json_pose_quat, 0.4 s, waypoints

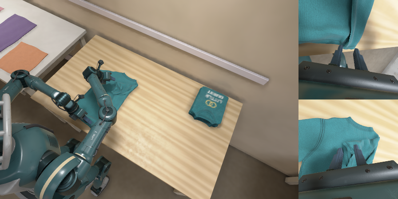R 626 26 883, 52 -17 -84, 35 -85 39, 31. L 312 -24 874, -2 -47 -88, -3 -88 47, 30. Base. Camera 170 -491 1844, 42 20 -89, 49 -87 3
{"right": {"position": [0.626, 0.026, 0.883], "rotation": [0.150, 0.932, 0.224, 0.243], "gripper": 0.031}, "left": {"position": [0.312, -0.024, 0.874], "rotation": [0.243, 0.970, -0.016, -0.006], "gripper": 0.030}, "base": [0.000, 0.000, 0.000]}

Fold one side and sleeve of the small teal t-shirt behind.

{"right": {"position": [0.619, 0.025, 0.897], "rotation": [0.130, 0.944, 0.191, 0.234]}, "left": {"position": [0.317, -0.017, 0.887], "rotation": [0.220, 0.975, -0.016, -0.006]}}
